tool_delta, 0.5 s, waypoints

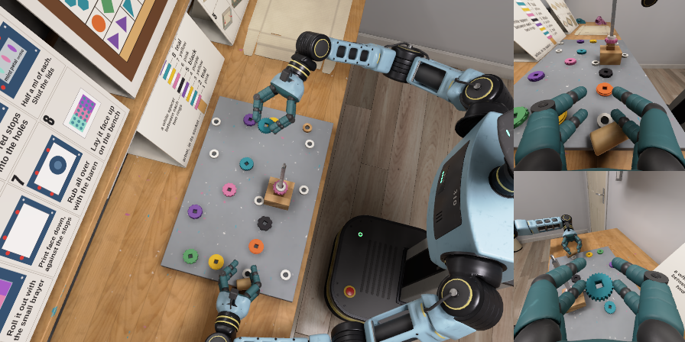R 36 982 532, -52 38 -76, -82 0 57, 34, tips 19 -25 131, 19 25 131, -19 27 131, -19 -28 132. L -21 1186 194, 24 37 90, 97 0 -26, 33, tips 19 25 131, 19 -25 131, -19 -25 131, -19 25 131. Base. Camera 1264, 1 93 38, 100 -1 0

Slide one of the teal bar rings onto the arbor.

R547411545500501500501t500500500i500500500m500492499r500510497 L500500500500500500501t500500500i500500500m500500500r500500500 B500500500
